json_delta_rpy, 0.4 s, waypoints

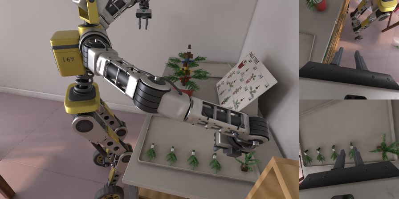R 437 -528 869, 6 44 -89, 90 -41 -14, 25. L 396 431 1109, -20 -46 -87, -92 40 1, 36. Base. Camera 58 -858 1376, 24 79 -56, 96 -29 1

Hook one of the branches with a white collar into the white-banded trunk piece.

{"right": {"position": {"x": 2.5, "y": -1.1, "z": -27.5}, "rotation": {"roll": 0.0, "pitch": 0.8, "yaw": -1.7}}}
